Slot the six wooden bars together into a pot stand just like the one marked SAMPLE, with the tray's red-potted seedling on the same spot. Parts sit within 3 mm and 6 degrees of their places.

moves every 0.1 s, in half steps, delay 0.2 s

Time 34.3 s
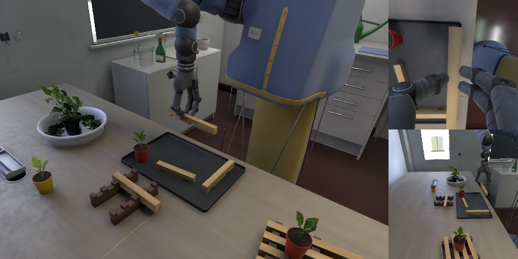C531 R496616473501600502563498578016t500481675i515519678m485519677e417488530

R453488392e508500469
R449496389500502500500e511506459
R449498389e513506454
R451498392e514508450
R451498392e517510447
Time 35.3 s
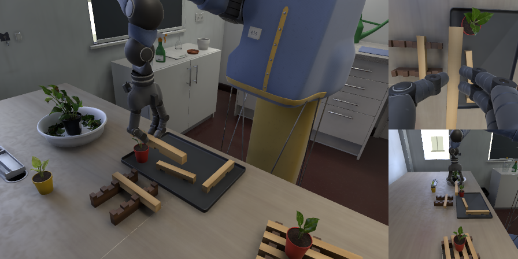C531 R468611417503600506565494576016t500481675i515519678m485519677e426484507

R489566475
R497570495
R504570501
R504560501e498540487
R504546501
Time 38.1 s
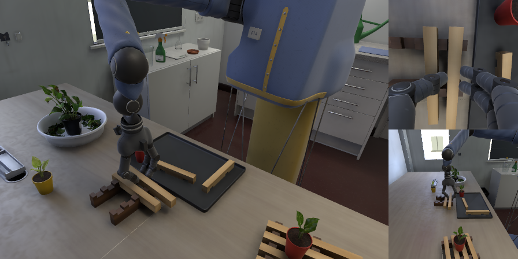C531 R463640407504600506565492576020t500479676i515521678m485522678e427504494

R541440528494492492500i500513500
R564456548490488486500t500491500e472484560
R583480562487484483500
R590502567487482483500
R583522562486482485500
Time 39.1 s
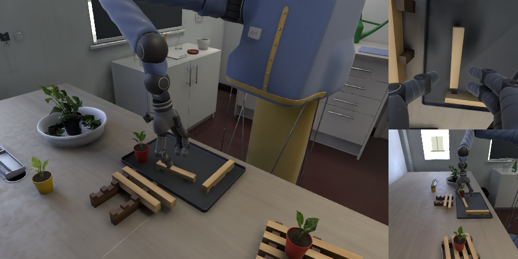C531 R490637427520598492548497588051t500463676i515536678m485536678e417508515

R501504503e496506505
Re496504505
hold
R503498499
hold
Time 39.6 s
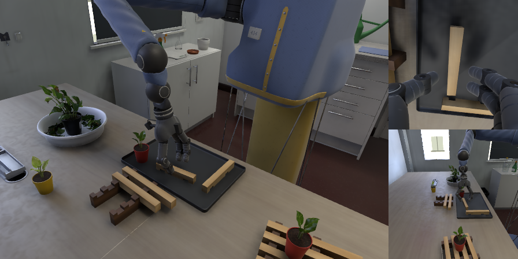C531 R491642427521597492548496588051t500463676i515536678m485536678e416512515

hold
R504514501498500499500t500504501i500495500m500495500
R506532502
R506534502i500495500
R504526501t500505500i500495500m500495500
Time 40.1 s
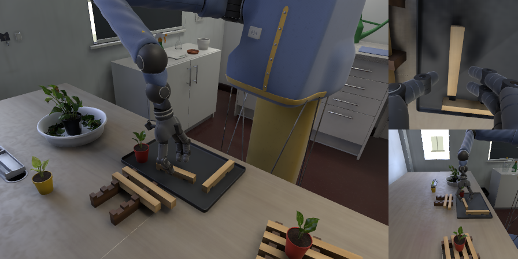C531 R491643427521597492547497588050t500463676i515536678m485536678e416513515

R503516499t500506500i500495500m500496500e497510501
R503506499t500506500i500495500m500496500e497504503
R502500501t500505500i500495500m500496500e499506502
Rt500506500i500495500m500496500e496504505
Rt500506500i500495500m500496500
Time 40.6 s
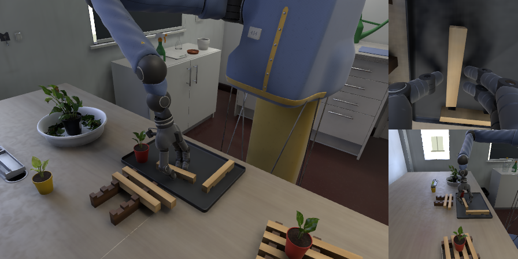C531 R491650427522597492547497588034t500471677i515528678m485528678e416518514

Rt500505500i500495500m500496500
R504500501500500500500t500505500i500495500m500496500
Rt500506500i500495500m500496500
Rt500501500i500499500m500496500
R503498499t500502499i500498499m500500501
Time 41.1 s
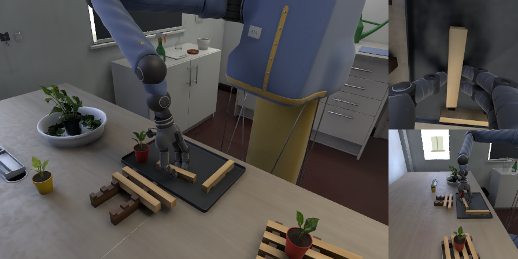C531 R491650427522597492547497588021t500479677i515521678m485523678e416518514

Rt500513494i500490496m500492497
Rt500525488i500481492m500483493
R502496501t500532483i500475489m500476489
R502482501t500530484m500477490
R503466499t500529485
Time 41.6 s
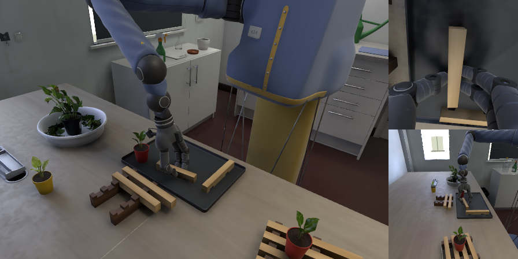C531 R491650427522597492547497588017t500481676i515520678m485521678e416518514

R497440495i500475490e498460514
R488420486500502500500e502446513
R465426464500506500500e503454509
R439448441500508500500e504468501
R421472426500510500500
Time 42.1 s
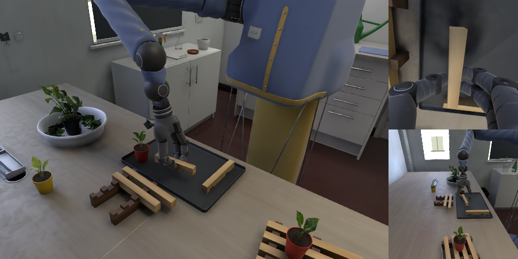C531 R490638426522597491548497588015t500482676i515520678m485521677e416510516

R414490420502510501500
R413498418500510500500
R413498418499512502500e514506464
R412498419499512504500e518504456
R412498419499510504500e519510454
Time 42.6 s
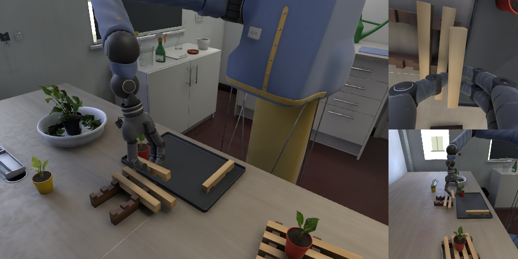C531 R468631407522597490556496583015t500482676i515520678m485521677e418506512

R422508429499510502500e519518454
R435520441499510502500
R461526464
R486528485
R501518498
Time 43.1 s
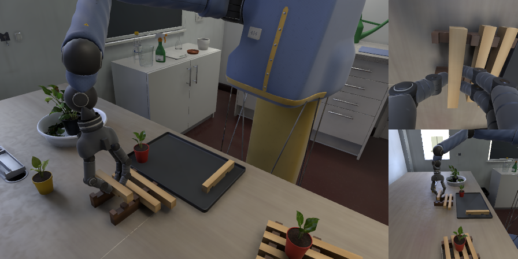C531 R446634387521597489564495577015t500482676i515520678m485521677e423509500

hold
hold
hold
R503504497504500499500
R504512495509500497500
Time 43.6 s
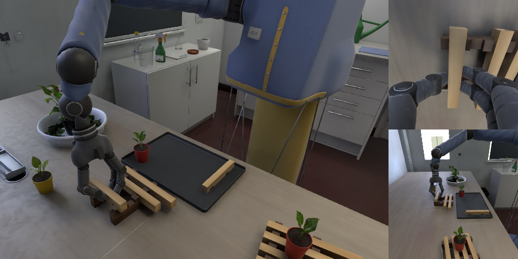C531 R444638385520597488564496577015t500482676i515520678m485521677e424512498

R503514497
R503510499503500499500
R501508503
R502508501
R502510501t500528486m500476490
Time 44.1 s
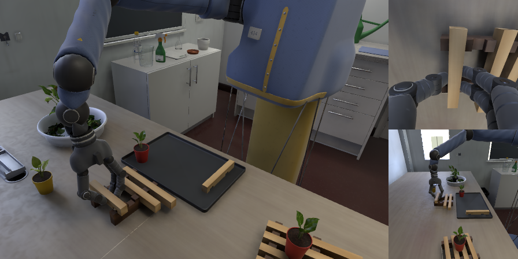C531 R444641384522597492564492576015t500482676i515520678m485521677e426514494

R503512499
R504510501
R502508501
hold
hold
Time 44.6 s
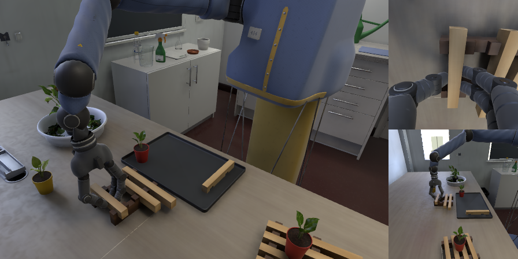C531 R444644384522597492564492576015t500482676i515520678m485520677e426516493

hold
Rt500521491i500481493m500482493
Rt500507497i500493498m500494498
R504494501t500499500i500501500m500501500
R504490501t500498500i500502500m500502500
R504478499t500497500i500503500m500503500
R508466502500498500500t500497500i500504500m500504500
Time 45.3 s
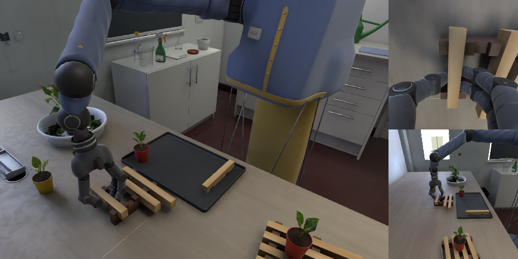C531 R444645384522597492564492576019t500480676i515521678m485522678e426516493

R524450510497488503500t500486500i500511500m500512500
R548440522496476507500t500484500i500513500m500513500e501448511
R579454536495460509500i500511500m500510500e508444502
R603480546494448511500t500494500
R612496551494442513500
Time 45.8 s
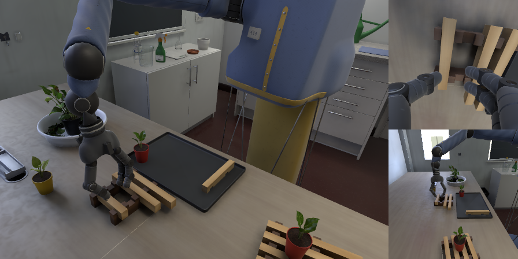C531 R451633388519598492554496584045t500466676i515532678m485534678e425508496

R612496551496440513500
R614498551496440511500
R612498551496440511500e529464467
R613498553498440512500e536462459
R611496552501440511500e543468451
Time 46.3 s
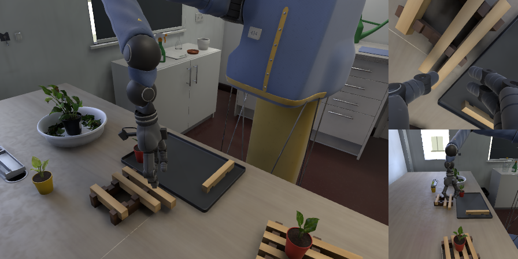C531 R480633401510599495501505600051t500462676i515536678m485536678e429496494

R613498553503440509500e547472446
R611498552503440509500e555474440
R611500552503440509500e560476437
R608504549503442509500e566484433
R592520542504452508500e561500435
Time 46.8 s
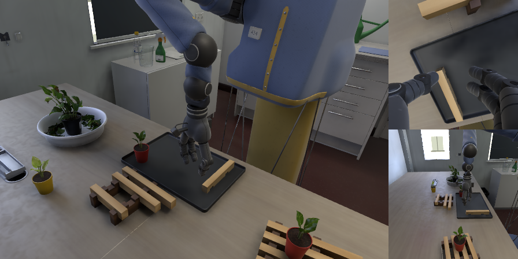C531 R510633416501600499446501584051t500462676i515536678m485536678e442486479

R567540532503464503500e547520446
R538544519504480501500e524532464
R515532507
R504516501500500500500
hold
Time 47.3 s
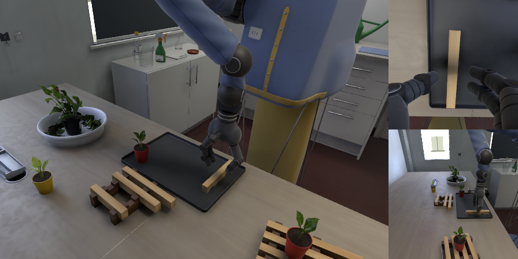C531 R528641424496600502421495561051t500462676i515536678m485536678e456487463

hold
hold
R501510498500498500500t500504500i500495500m500496500
R499524496501498498500
R499526497t500504500i500495500m500495500
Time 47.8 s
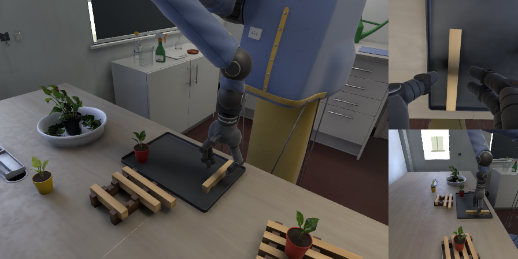C531 R528642424496600501421496561051t500463676i515536678m485536678e456489462

R500518500t500504500i500495500m500496500
R502510501t500504500i500495500m500496500
R504504501t500504500i500495500m500496500
Rt500504500i500495500m500496500
R503500499t500504500i500495500m500496500
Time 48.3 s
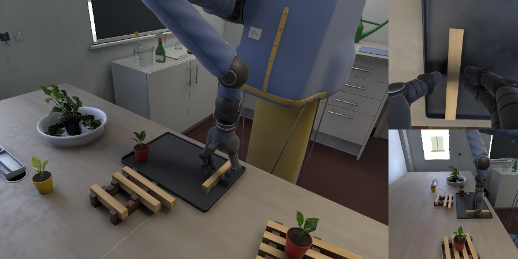C531 R528648424497600502420496560038t500469676i515528678m485530678e455494461

Rt500504500i500495500m500496500
Rt500504500i500495500m500496500
Rt500504501i500495500m500496501
Rt500504501i500495500m500496501
Rt500504500i500495500m500495500
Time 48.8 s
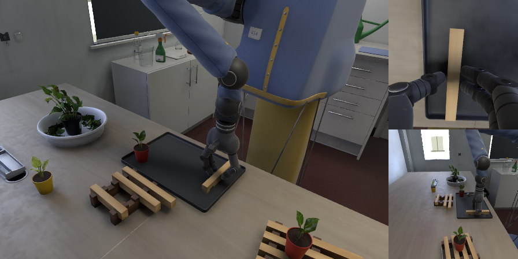C531 R528648424497600502420496560025t500475676i515522678m485524678e455494461

R502498501i500498500m500494500
Rt500500499i500500499m500494500
Rt500502499i500498499m500499499
R502496501t500514495i500489496m500492496
R502482501t500526490i500481493m500484493
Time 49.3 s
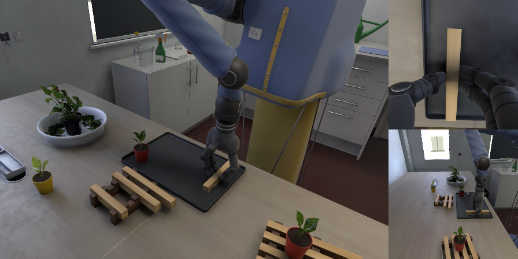C531 R528648424497600502420496560020t500477677i515519678m485519679e455494461

R503464499t500532484i500475489m500477489
R493438496500506500500m500477490
R478418489500516500500i500475489m500476490e486440537
R445428474500536500500t500529485e471452550
R414456462502554501500e456484553
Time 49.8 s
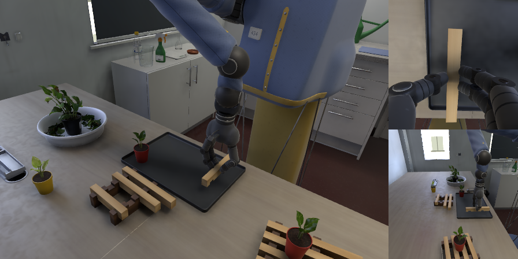C531 R526638423497600501422497563015t500480676i515518678m485518678e454489464

R391480453502566501500e445510554
R384492450500572500500e449520549
R384498450500574500500e455526542
R386498451499572502500e461530536
R386498451499572502500e468532528
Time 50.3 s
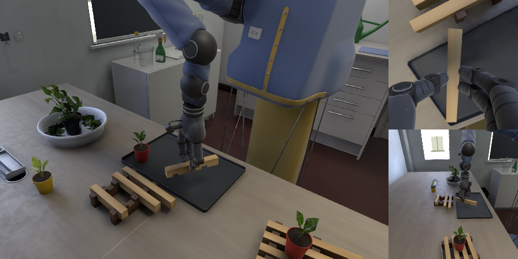C531 R499630412499600503468496595015t500480676i515518678m485518678e443484478

R386498451499572502500e471532524
R384498450499572502500e476536517
R386500451499570502500e479538512
R397506454499564502500e487540502
R411516463499556504500
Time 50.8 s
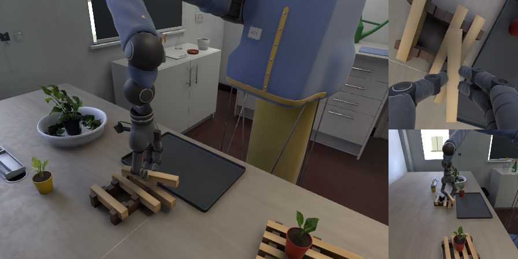C531 R467630399501600504536496593015t500480676i515518678m485518678e435492487

R447524477499534504500
R482528490499514504500
R501516498
hold
R504498499
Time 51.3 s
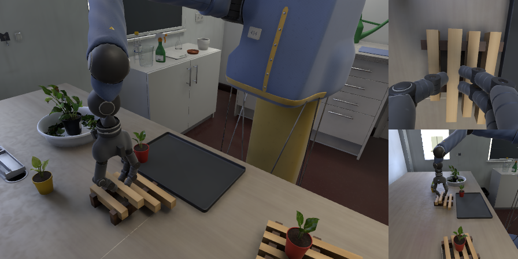C531 R451636392501600503566497575015t500480676i515518678m485518678e432501487

hold
hold
hold
R502504501503498499500
R500508500504498499500
R500512500504500499500
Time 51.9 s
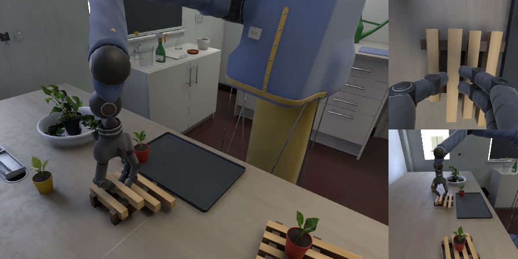C531 R451636392501600503566497575015t500480676i515518678m485518678e432502487

R502510501
R502508501
R502506501
R504504501
R504502499
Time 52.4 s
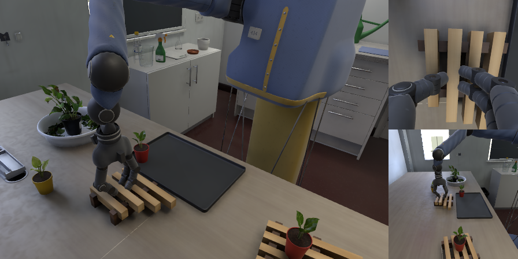C531 R450640392502600506566495575015t500480676i515518678m485518678e433504485

hold
R502498501
hold
hold
Rt500522490i500480492m500481492
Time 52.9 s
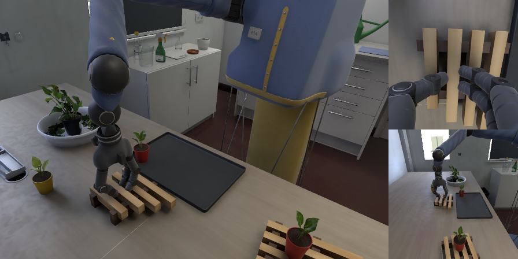C531 R450641392502600506566495575015t500480676i515518678m485519678e433505484

R503494499t500508497i500493498m500493498
R503492499t500499500i500501500m500501500
R502490501t500498500i500502500m500502500
R502480501t500497500i500503500m500503500
R503462499t500497500i500504500m500504500
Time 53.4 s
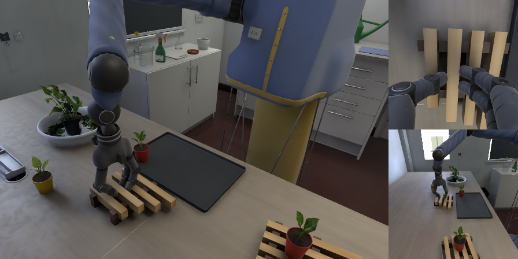C531 R450640392502600505566495575019t500478676i515519678m485520678e433504484

R504434499t500488500i500513500m500512500
R503412503t500480500i500520500m500519500e504446514
R505402516497508501500t500474500i500526500m500525500e496438532
R507408536495520503500t500473500i500527500m500527500e482444555
R508436568491538503500t500482500e461460588
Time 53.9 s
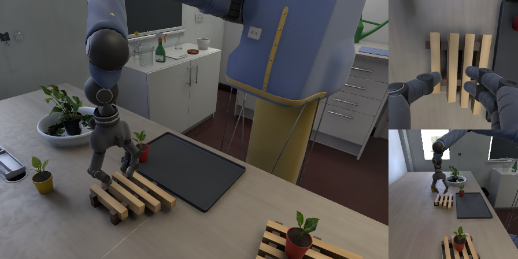C531 R450624393501600505566496575049t500463676i515534678m485534678e433496487

R510466593485552501500e444486614
R511486609483558501500e437510631
R514496614482562498500e442520635
R516500614480564496500
R514498614481562494500
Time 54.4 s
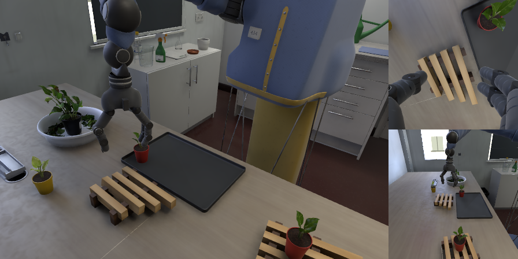C531 R453613415497600491591506540093t500441676i515557678m485557678e422486514

R514502614480560491500
R514510607480558489500e472538638
R510520587484548491500
R506528548491526495500
R504528514499508497500
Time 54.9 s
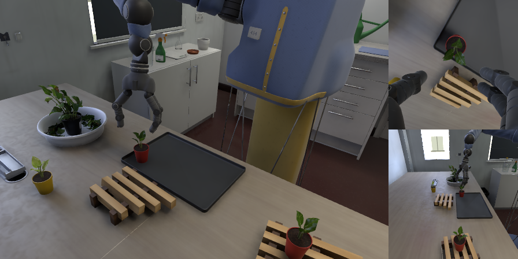C531 R456614445493596473599503483094t500441676i515557678m485557678e412494553

R504516501
hold
hold
hold
hold
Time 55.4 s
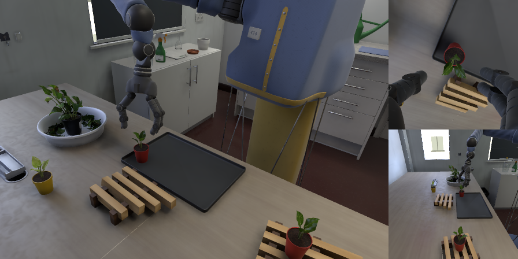C531 R456619449492596472597501476094t500441676i515557678m485557678e410500560

R499486491500502500500
R496478480500506500500
R485482449500514500500
R474490418500520500500e508488429
R466496397499526502500
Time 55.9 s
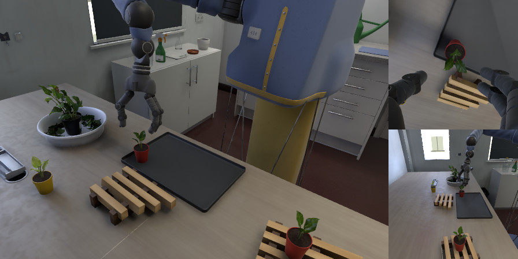C531 R455616446492596472596500473094t500441676i515557678m485557678e411498559

R460498389499530502500
R459498386499530502500e517506401
R460500390497530503500e521506402
R465516400497528503500e521518408
R472534416497524503500
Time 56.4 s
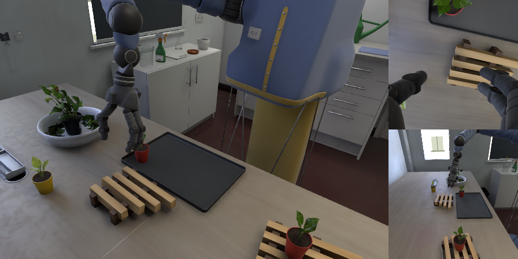C531 R443616417485596475586500449094t500441676i515557678m485557678e414497534

R482554446497514503500
R491564474497506501500
R498556493497502501500
R502538501
R503518503e499512497
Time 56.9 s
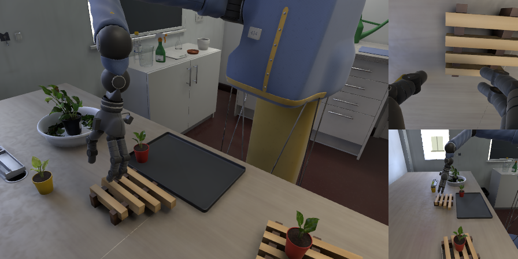C531 R437629401481595477577500436094t500441676i515557678m485557678e417505515

hold
hold
hold
hold
hold
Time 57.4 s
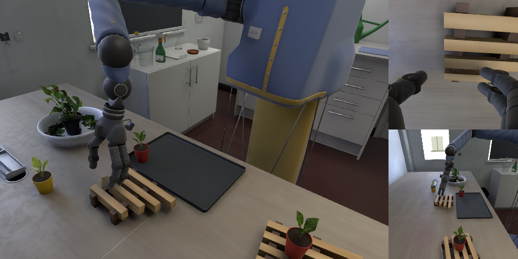C531 R437633401480595476577500436094t500441676i515557678m485557678e417508514

R501506496499502502500
R500514494499502504500
R499514496
R501510498
R501510498
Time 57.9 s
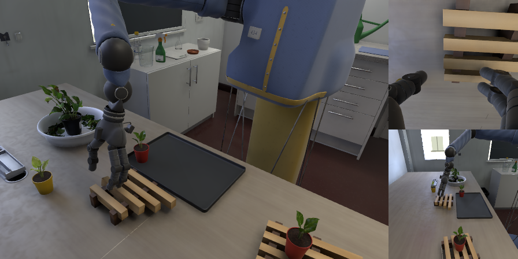C531 R437635400478595476577501436094t500441676i515557678m485557678e417509513

R501508498
R501508498
R503504499
R503502499
hold
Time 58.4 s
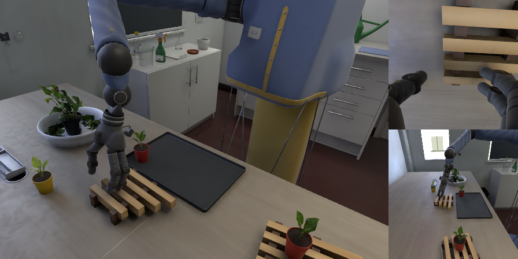C531 R436637400479595476577501436094t500441676i515557678m485557678e417511512

Ri500501500
hold
R502500501499500502500
R502488501
R503470499i500502500
R503440499i500501500e503466505
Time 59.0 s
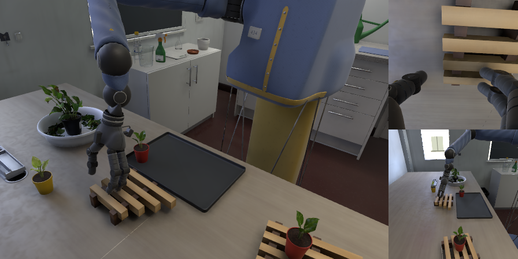C531 R436638400479595475577500436094t500441676i515557678m485557678e417511513

R505418504e502452513
R510406516i500499500e501446523
R517412533e497452535
R528436564503500499500e492462550
R538466590e486476565
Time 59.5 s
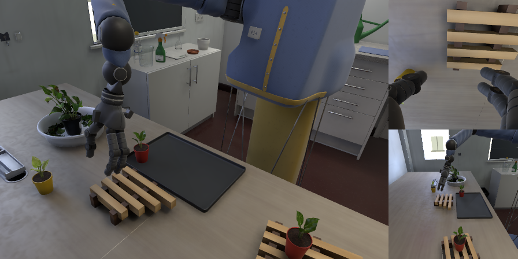C531 R437619402478594475577501436094t500441676i515558678m485557678e418501516

R544486606503498499500e483488572
R546496611e483496572
R548500612e483502572
R549502610503500497500e486504571
R544510600e489508560
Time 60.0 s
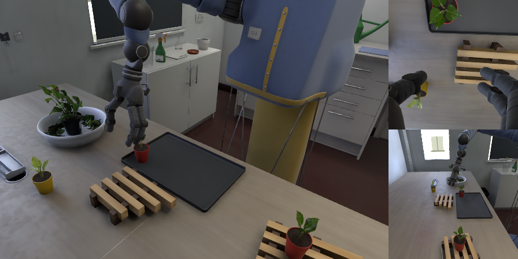C531 R448612428479594475577501437094t500441676i515557678m485557678e414494534

R536522583e492514546
R524528550504500499500e490522526
R511528518e491526510
R504518501e495516503
hold
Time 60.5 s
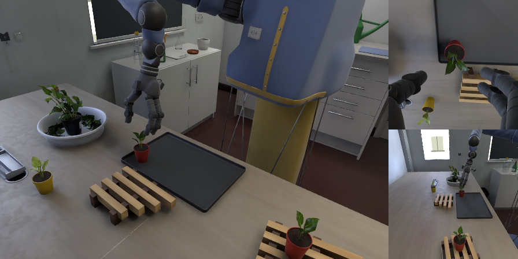C531 R456617449480595476578501437094t500441676i515557678m485557678e412495547

R504496501
R504496501500500500500
R504500501t500504500i500496500m500496500
R504514499t500512500i500488500m500488500
R505530497i500488500
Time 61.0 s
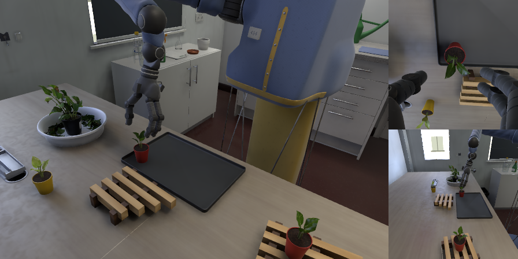C531 R456619449480595477577501437094t500441676i515557678m485557678e412497547

R504554499t500511500i500488500m500488500
R504570501t500503500i500497500m500497500e491550495
R504574501t500513498i500490499m500490499e490554497
R502568501t500501500i500499500m500499500e492554499
R502558501t500513498i500489499m500489499e493548502
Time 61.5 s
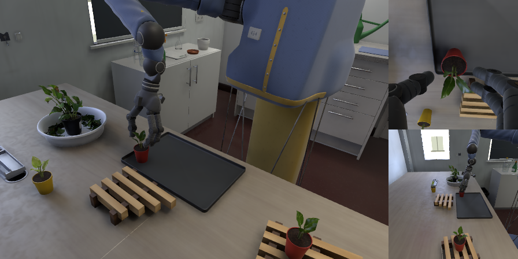C531 R457633449480595477578501437068t500454677i515544678m485544678e410505544

R504544501t500498501i500500501m500500501e495538503
R503524499
R504514501m500503500
Ri500502500
hold
